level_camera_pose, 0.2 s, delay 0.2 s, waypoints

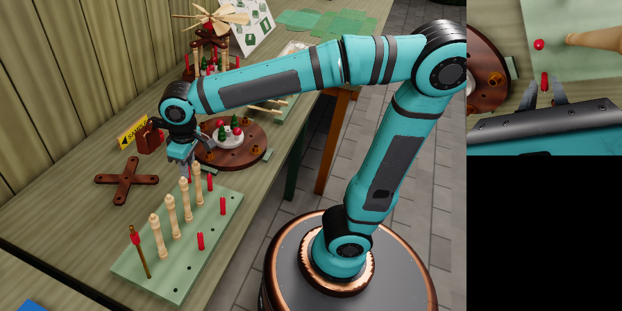R -128 668 653, 0 100 0, -32 0 -95, 28. Camera 742, 0 68 73, 100 0 0
R468667413500600500468500405028

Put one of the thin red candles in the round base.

R468668413500600500467500405009
